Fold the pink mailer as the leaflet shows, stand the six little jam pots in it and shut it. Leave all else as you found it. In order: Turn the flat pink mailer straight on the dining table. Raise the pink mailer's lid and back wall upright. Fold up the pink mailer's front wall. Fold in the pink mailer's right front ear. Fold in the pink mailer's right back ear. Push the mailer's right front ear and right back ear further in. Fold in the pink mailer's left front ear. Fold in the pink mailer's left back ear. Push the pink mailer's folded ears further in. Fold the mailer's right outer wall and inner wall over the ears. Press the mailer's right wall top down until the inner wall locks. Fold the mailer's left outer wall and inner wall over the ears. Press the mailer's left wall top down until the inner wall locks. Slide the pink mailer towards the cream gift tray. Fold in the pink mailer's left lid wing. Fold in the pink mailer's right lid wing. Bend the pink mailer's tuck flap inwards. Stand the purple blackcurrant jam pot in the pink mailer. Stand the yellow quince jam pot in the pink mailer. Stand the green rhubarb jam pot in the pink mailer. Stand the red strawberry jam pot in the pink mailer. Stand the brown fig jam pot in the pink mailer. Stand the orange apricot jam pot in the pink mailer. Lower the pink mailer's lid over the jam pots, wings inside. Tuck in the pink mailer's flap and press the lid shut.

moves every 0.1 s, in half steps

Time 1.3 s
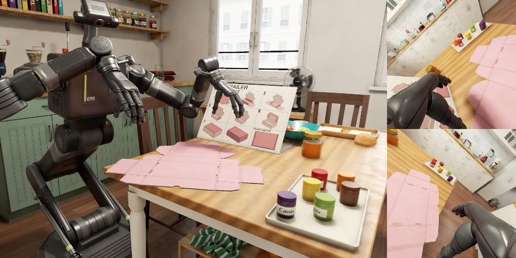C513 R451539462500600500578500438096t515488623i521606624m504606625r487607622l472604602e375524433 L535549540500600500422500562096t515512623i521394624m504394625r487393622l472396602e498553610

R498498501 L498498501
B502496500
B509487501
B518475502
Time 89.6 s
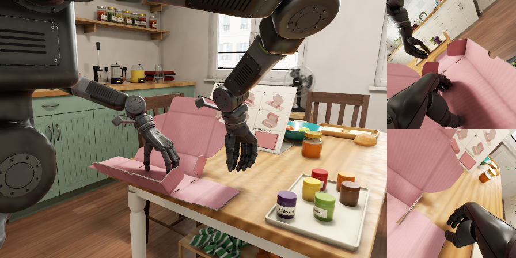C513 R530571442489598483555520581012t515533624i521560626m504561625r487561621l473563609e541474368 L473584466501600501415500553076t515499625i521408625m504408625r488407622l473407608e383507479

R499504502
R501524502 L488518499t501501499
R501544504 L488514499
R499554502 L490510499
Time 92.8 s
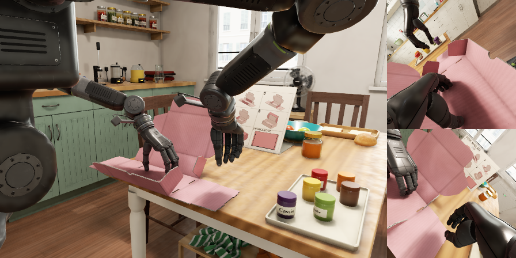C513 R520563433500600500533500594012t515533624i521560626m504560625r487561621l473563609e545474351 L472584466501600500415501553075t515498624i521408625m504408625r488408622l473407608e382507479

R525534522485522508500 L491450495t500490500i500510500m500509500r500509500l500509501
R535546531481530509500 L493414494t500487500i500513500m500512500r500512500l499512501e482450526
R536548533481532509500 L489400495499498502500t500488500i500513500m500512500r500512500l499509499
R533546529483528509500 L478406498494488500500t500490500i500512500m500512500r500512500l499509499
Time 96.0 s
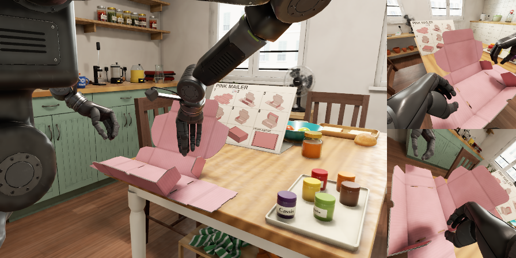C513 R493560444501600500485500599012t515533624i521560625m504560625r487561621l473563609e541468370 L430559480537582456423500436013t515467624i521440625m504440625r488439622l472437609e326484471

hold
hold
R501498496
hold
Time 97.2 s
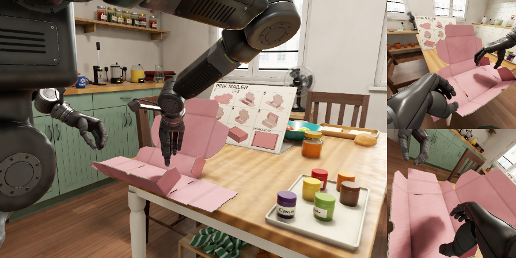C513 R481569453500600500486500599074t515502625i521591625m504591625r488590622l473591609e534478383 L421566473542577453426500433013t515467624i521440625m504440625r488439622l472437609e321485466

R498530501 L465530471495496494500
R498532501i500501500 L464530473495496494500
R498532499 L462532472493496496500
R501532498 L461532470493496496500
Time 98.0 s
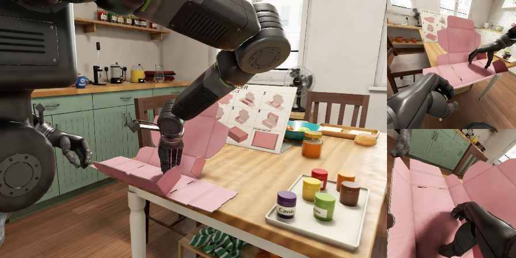C513 R480583453500600500486500599076t515501625i521592625m504592625r488593622l473594607e531489383 L413578462549571450429500430013t515467624i521440625m504440625r488439622l472437609e313497452

R502540499 L562508489498504499500
R502526501 L564494515500508500500e543518540
R500524494498500499500 L562490531498514499500e547514545
Rm501503501 L568492532498520501500i501488504
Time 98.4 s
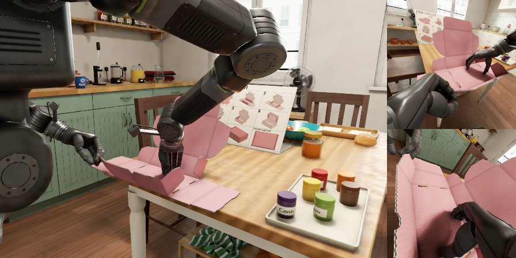C513 R481584454501600501487499599077t512499624i520592625m503590625r488593622l473594607e530492383 L423576466548571448426502433005t515467624i521450622m504445623r488439622l472437609e320500458

Rt503503500 L576498526498522501500i501485505m500494503
Rt504504500m502504501 L582502505497524503500i501484505m500493503
Rt505505501 L579490507499522502500i500492502m500498501
Ri501501500 L569488491499522502500m500501500
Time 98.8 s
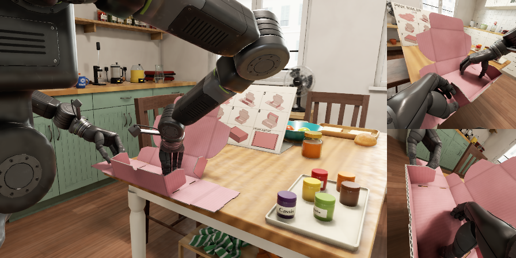C513 R481584454500600501486499599078t514499624i521592625m504591624r488593622l473594607e530492383 L438575468539570441416500445016t515467624i521435627m504438626r488439622l472437609e332504467

Rt504505501m500504502 L565490477500522500500i500497500m500502499
L558498465502520501500i500500499
Rt505506501m500505502 L550506458502520501500
L535512460500516500500i500502500
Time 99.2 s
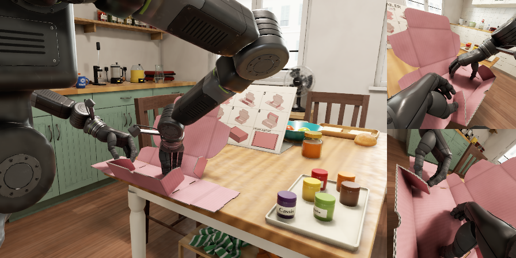C513 R481584454501600501486499599078t514499624i521593625m504591625r488593622l473594607e530492383 L448575461530571436409500457015t514467624i521435626m504440625r488439622l472437609e342507471

L520512466500512500500i500504499e526510505
Rt506507501m500506502 L509510476500506500500i500505499
L505506485500504500500
Rt506508501 L496494493500500500500t501500500
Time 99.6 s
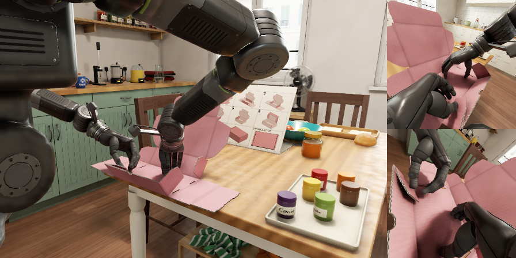C513 R481584454501600501486499599078t514499624i521593625m504591625r488593622l473594607e530492383 L449577456527571435408500462012t514467624i521440625m504440625r488439622l472437609e345509471

Ri500499500m500507502 L486476504500496500500
L474456511500490500500t501500500
Rt507509501 L466444515500488500500
Rm500507502 L460438509500488500500
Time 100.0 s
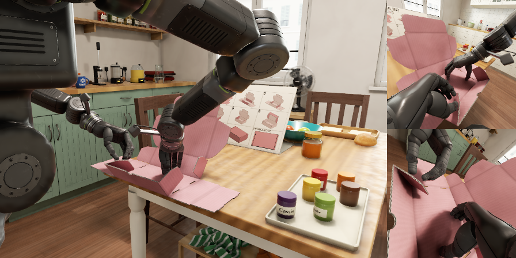C513 R481584454501600501486499599077t514500624i521592625m504591625r488593622l473594607e530492383 L444569458531571437410501456011t515466624i521440625m504440625r488439622l472437609e339503472

Rm500508502 L458438502498490499500
Rt507509502 L465452527498484501500
Rt508509502 L475470565499476502500
Rt508509501 L483484601500468500500
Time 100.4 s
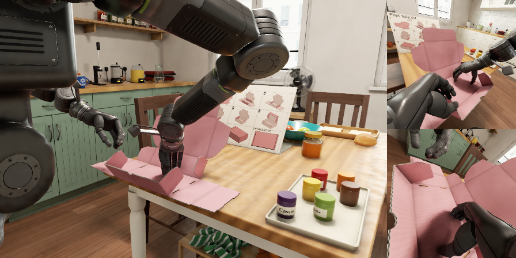C513 R481584454501600501486499599076t514501625i521592625m504592625r488593622l473594607e530491383 L438560465539571441417500445011t515466624i521440625m504440625r488439622l472437609e330494471

L486490613498466499500
Rt504504501i499499500m500502501 L489496601498470499500
Rt502508500i499496500m500499500 L493496579500476500500
Rt501510501i500495501m500498500 L497498547
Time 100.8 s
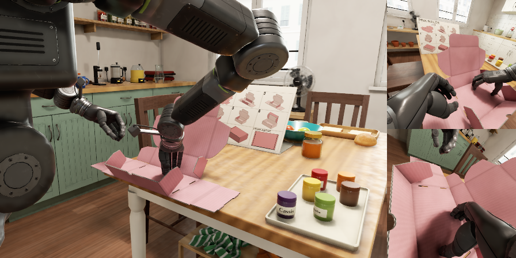C513 R481584454501600501486499599076t513500624i521590625m504591625r488593622l473594607e530491383 L436559483549571449428500430011t515466624i521440625m504440625r488439622l472437609e329492470

Rt502509501 L500498521502494501500
Rt502508501i500499501m501500501
Rt502506501
Rt502507501
R500524494t502509501i500498500
Rt502511501
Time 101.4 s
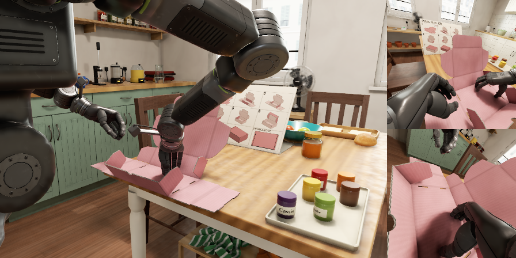C513 R481584454500600501486499599076t513499624i520590626m504590625r488593622l473594607e530492383 L436559485550571450429500429011t515466624i521440625m504440625r488439622l472437609e329492470

Rm500499500 L506502502
Rt502510501
Rt502509501m501500500
Rt503508501i501499500
Rt502507501 L501500502
Rt502506501i501500500m500501501
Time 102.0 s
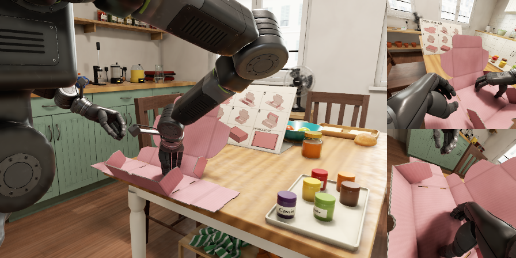C513 R481584454500600501486499599076t513499624i520590625m504590625r488593622l473594607e530492383 L436559485550571450429501429011t515466624i521440625m504440625r488439622l472437609e329492470

Rt502505500 L505504510
Rt502504500i501501500 L514516529498496499500e517514507
L524530555498492499500
Rm500502501 L533544579500490500500
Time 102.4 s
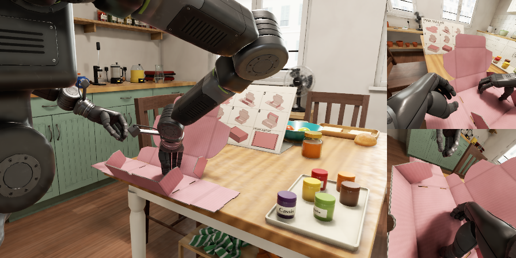C513 R481584454501600501486499599076t513499624i520590625m504590625r488593622l473594607e530492383 L438562490551570451431500428011t515466624i521440625m504440625r488439622l472437609e332495471

Ri501502500 L539552593499488502500
Rt502504501 L542556600499488502500
L543556596500486500500
L543554579502488501500
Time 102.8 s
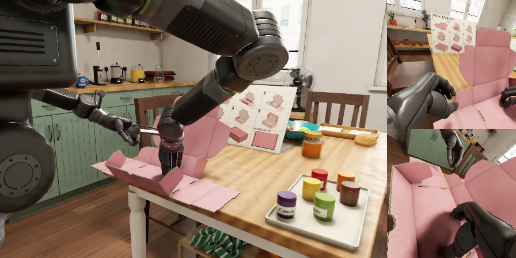C513 R481584454500600501486499599076t513499624i520590625m504590625r488593622l473594607e530492383 L446572508555570454436500423011t515466624i521440625m504440625r488439622l472437609e346507473

Rt502503501 L548546550502490501500
L551530503e548516506
L544516465502494501500
L519502443502492501500
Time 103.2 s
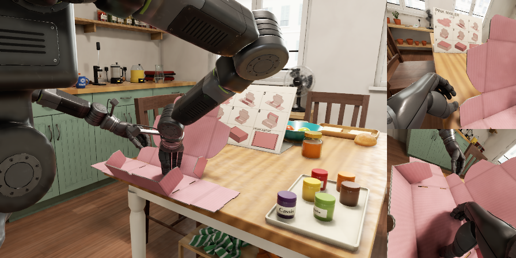C513 R481584454500600501486499599076t513499624i520589625m504590625r488593622l473594607e530492383 L455579511557570457440500420011t515466624i521440625m504440625r488439622l472437609e356512473

L497492439502490501500
L486488435500488500500t500501500
L485484437498486499500
L490486435498484499500e503416540
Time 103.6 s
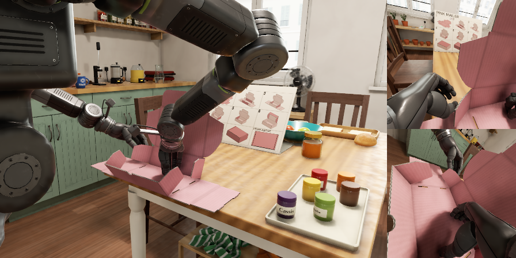C513 R481584454501600501486499599076t513499624i520590625m504590625r488593622l473594607e530492383 L453577500560571462446501416011t515466624i521440625m504440625r488439622l472437609e350502477

L498486435500484500500
L509494434499482502500t500502501
L523492436499482502500
L540494441499482502500
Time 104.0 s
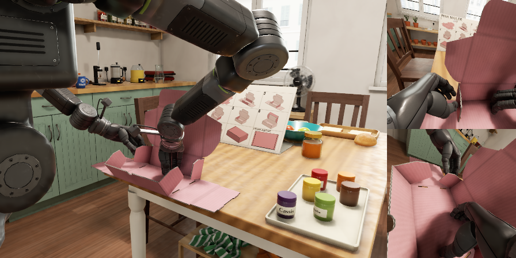C513 R481584454501600501486499599076t513499624i520590625m504590625r488593622l473594607e530492383 L454575488565570470457501410012t514466624i521440625m504440625r488439622l472437609e354492482

L550498450499482502500
L557506462499484502500t501500500
L557512475500486500500
L547514489500490500500
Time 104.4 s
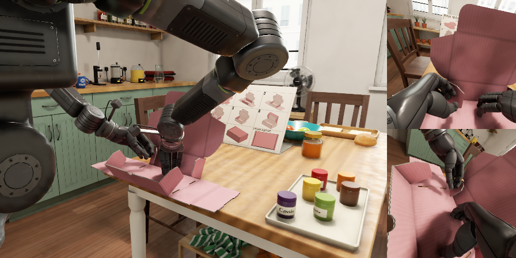C513 R481584454500600501486499599076t513499624i520590625m504590625r488593622l473594607e530492383 L464575480567571477468500405012t515467625i521440625m504440625r488439622l472437609e366494484

L532512497500492500500
L520508502500494500500i500499501
L513506504
L504490509500502500500
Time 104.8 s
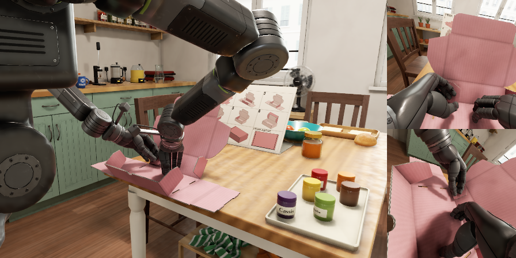C513 R481584454500600501486499599076t513499624i520590625m504590625r488593622l473594607e530492383 L469577480568571480472500404013t515467625i521439626m504440625r488439622l472437609e371497483

L491470518500506500500
L481450528500510500500m500499501
L478442533500512500500i500500499m500499500e466436515
L482438539500512500500e473430515
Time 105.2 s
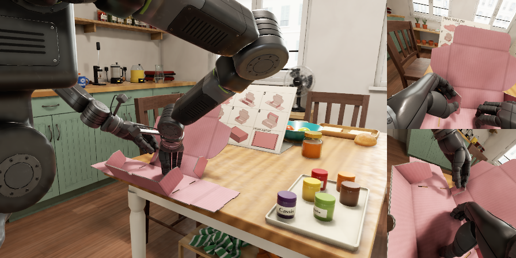C513 R481584454500600501486499599076t513499624i520590625m504590625r488593622l473594607e530492383 L466570484567571477467501406013t515467625i521440626m504440625r488439622l472437609e366489485

L488440540499512502500e474434511
L476454526503522505500
L454472507506532508500
L438486492507538510500
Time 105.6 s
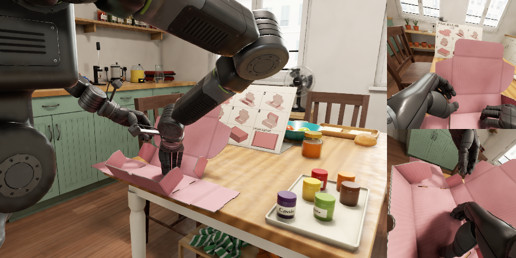C513 R481584454500600501486499599076t513499624i521590625m504590625r488593622l473594607e530492383 L460561489561573469454501411013t515467625i521440625m504439625r488439622l472437609e359479486

L433490487507540512500
L436492485507542510500
L436492483507540510500
L442494485507538510500
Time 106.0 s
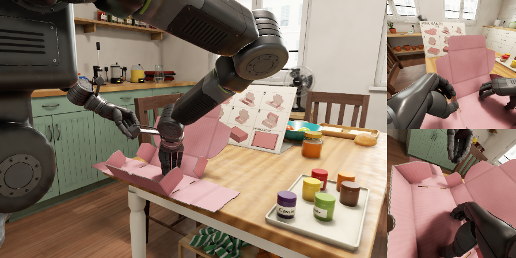C513 R481584454500600501486499599076t513499624i520590625m504590625r488593622l473594607e530492383 L447559486546579459432501427013t515467625i521440625m504439625r488439622l472437609e348474484

L448494487505534510500
L467496492504522507500
L486498498
hold
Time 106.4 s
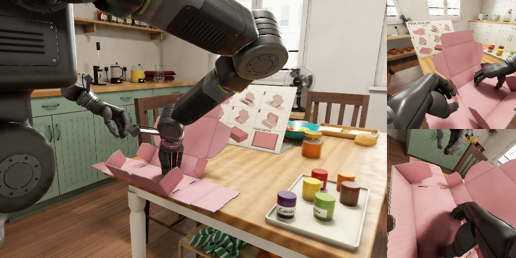C513 R481584454501600501486499599076t513499624i520590625m504590625r488593622l473594607e530492383 L439558484535582455421500438013t515467625i521440625m504439625r488439622l472437609e343471482

hold
hold
Re496524491
Re499542475
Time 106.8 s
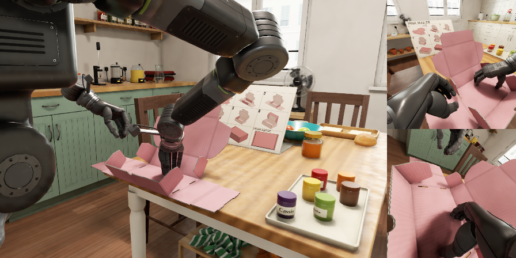C513 R481584454501600501486499599076t513499624i520590625m504590625r488593622l473594607e530492383 L439559484535582455421500438013t515467625i521440625m504439625r488439622l472437609e343471482

Re499560460
Re496568455
Re491572454
Re487572452
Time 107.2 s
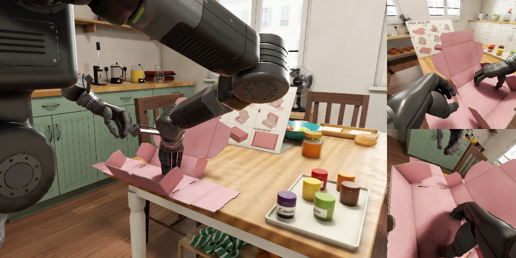C513 R481584454500600501486499599076t513499624i520590625m504590625r488593622l473594607e530502375 L439559484535582455421500438013t515467625i521440625m504439625r488439622l472437609e343471482

Re482570455
Re478570456
Re471568456
Re467568457
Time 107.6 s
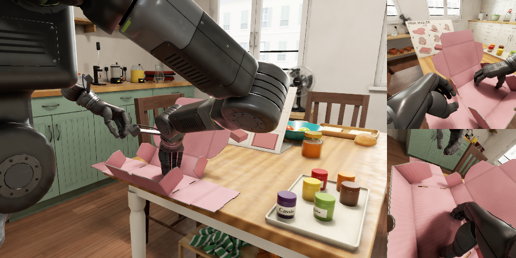C513 R481584454500600501486499599076t513499624i521590625m504590625r488593622l473594607e527513367 L439559484535582455421500438013t515467625i521440625m504439625r488439622l472437609e343471482

Re460568459
Re456566460
R500520492t502505500i500498500m500499500r500491500l500495502e452564463 L500498500
R499500489t503516500i500492500m500496500l500492502e469542472 L485488500
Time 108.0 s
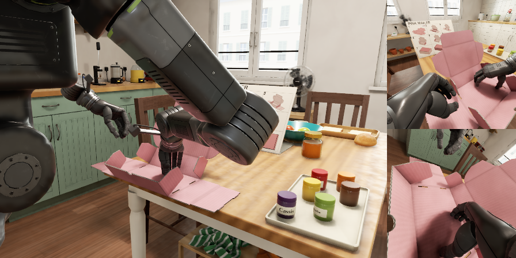C513 R481584454500600501486499599076t513499624i521590625m504590624r488588622l473591608e520525361 L439558484535582455421500438013t515467625i521440625m504439625r488439622l472437609e343471482

R497472489t503530499i500485500m500492500 L465476500501502498500
R497432489t504542494i500477498m500487499r500497500l500496500 L462472493506512493500e439514467
R496398493t503535490i500478496m500485498r500493500l500493500 L470482483511524491500e438540463
R501396490499492502500t503526490i500480495m500483498r500489500l500489500 L486494475514532487500e460552472
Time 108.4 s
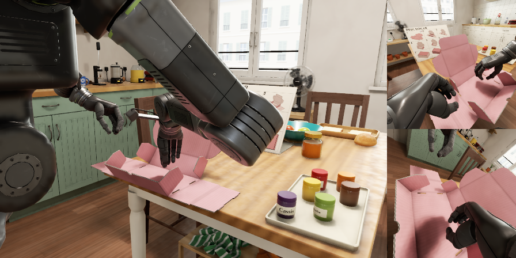C513 R480571452500600500486500599010t517544617i521564622m504574623r488580622l473581609e521524359 L432555482534583455416506447013t515467625i521440625m504439625r488439622l472437609e333473477

R511408491499482504500t498481505i500505502m500501502r500498500l500498500 L501502475517534486500
R529434494496470505500m500501503r500496500l500497500 L512506474517536484500
R537460496496462507500m500502502r500497500l500497500 L516508473517536484500e502548492
R540482497495458509500 L516510473515536484500e503552490
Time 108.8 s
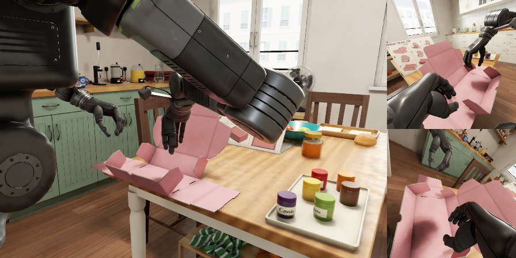C513 R484560451497600498466501594034t515523624i521571625m504573626r488574622l473576609e528516359 L434556478532584457407520470013t515467625i521440625m504439625r488439622l472437609e331482475

R540490497495458509500 L516510473515536484500
R540492497495458509500 L517510472518536482500
R542492498496458507500 L517508472518536482500
R542492498498458508500 L514510473517536484500
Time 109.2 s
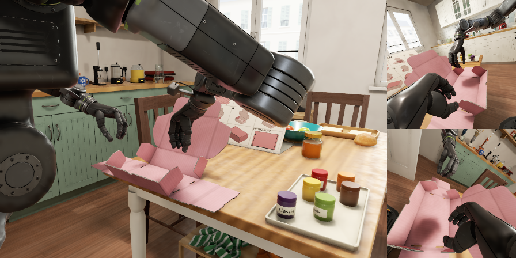C513 R492559451493600493441501581036t515521624i521572625m504572626r488573622l473575609e532509361 L437558473532585459406533496013t515467625i521440625m504439625r488439622l472437609e334490474

R540492497498458508500 L514510473517536484500
R538492497497458510500 L514510473517536484500
R538492499495456509500 L515510471517536484500
R538492499496458507500 L514508473517534484500
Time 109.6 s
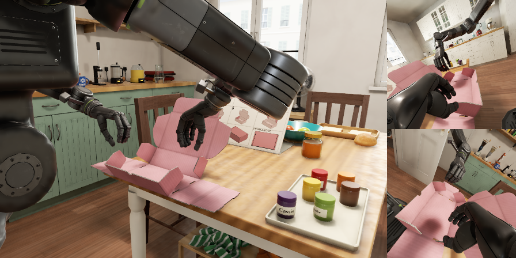C513 R500558451490599488421499561036t515521624i521572625m504572626r488573622l473575609e531507366 L439561468531587461412542522013t515467625i521440625m504439625r488439622l472437609e338495475

R538492499496460505500 L515510471517536484500
R528494498499472504500 L514510473517536484500
R511498497499486502500 L514508473515534486500
L510504480511524491500
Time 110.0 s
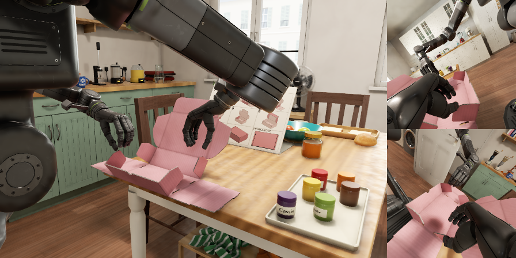C513 R504557451489598486412497548036t515521624i521572625m504572626r488573622l473575609e530505372 L442563463531587463424547546013t515467625i521440625m504439625r488439622l472437609e343500475

hold
R499498498500500500500
hold
hold
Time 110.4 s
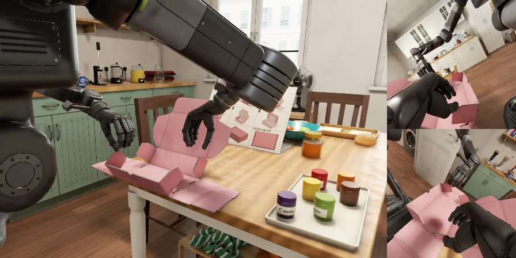C513 R504557451489598486412497548036t515521624i521572625m504572626r488573622l473575609e529505372 L442563463531588463426547548013t515467625i521440625m504439625r488439622l472437609e345501476

R501498498
hold
R503498497 L499498496
hold
hold
L499498498
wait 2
